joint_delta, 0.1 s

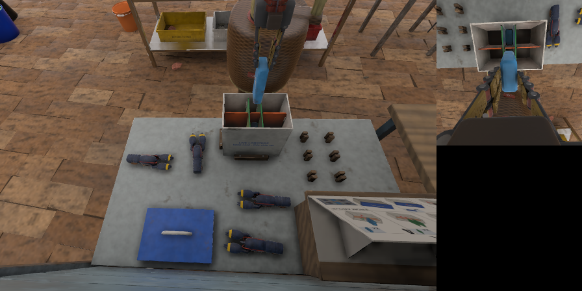R joints -7 -15 34 117 1 44 -10, 400 51 395, -1 1 -100, 29 -96 -1, 32. Torso joints 356. Base. Camera 951 101 821, -44 -18 -88, -32 95 -4

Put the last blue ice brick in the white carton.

R500502507504498485502492
